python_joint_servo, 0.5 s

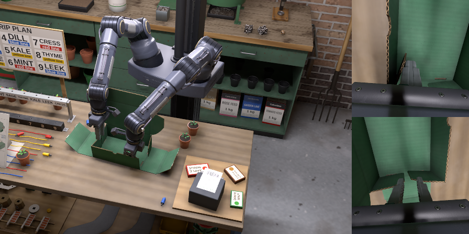R joints -20 66 -14 62 -9 50 -81, 631 -60 899, 13 3 -99, 98 16 13, 26. L joints 0 74 11 47 -26 65 -65, 642 119 852, -5 -11 -99, -99 -16 7, 0. Torso joints 574. Base. Camera 1687 819 2160, -69 -33 -65, -46 89 4
right.servo_j([-0.348, 1.159, -0.245, 1.078, -0.154, 0.876, -1.409])
right.gripper.move(0.026)
left.servo_j([0.008, 1.299, 0.185, 0.819, -0.456, 1.134, -1.136])
left.gripper.move(0.000)
torso.move(0.574)
base.move(0.000, 0.000, 0.000)

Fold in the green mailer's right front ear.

right.servo_j([-0.341, 1.176, -0.245, 1.070, -0.154, 0.881, -1.411])
right.gripper.move(0.027)
left.servo_j([0.071, 1.047, 0.246, 1.052, -0.423, 1.144, -1.094])
